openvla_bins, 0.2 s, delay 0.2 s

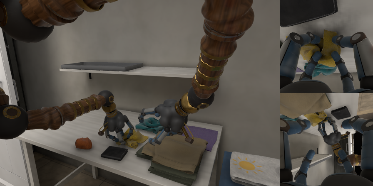R 66 145 807, -45 48 75, -85 -48 -20, 110, tips 0 -65 179, 64 0 179, 0 65 179, -65 0 179. L -99 256 1071, 25 81 53, -95 31 -4, 47, tips 0 33 179, 34 0 179, 0 -34 179, -33 0 179. Base. Camera 545, -3 -97 -25

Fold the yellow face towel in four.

128 128 128 128 128 128 144 128 128 128 128 128 128 128 128 128 128 128 128 128 128 128 128 128 128 64 128 129 128 128 128 128 128 128 128 128 128 128 128 128 128
